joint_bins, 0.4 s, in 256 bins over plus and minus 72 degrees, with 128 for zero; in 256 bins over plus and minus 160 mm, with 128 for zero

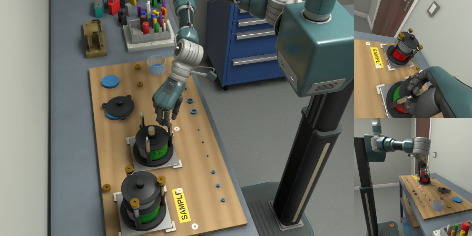R joints 89 48 -103 126 50 -52 54, 460 -18 176, 3 3 -100, 77 63 4, 21, tips 15 29 124, 24 65 125, 7 65 125, -10 41 65, -21 40 59. Torso joints 798. Base. Camera 627 813 1088, -15 -67 -73, -97 22 0

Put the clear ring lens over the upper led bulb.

129 131 128 129 130 129 125 75 128 123 128 128 132 128 128 133 128 128 128 128 128 128 129 128 128 128 128
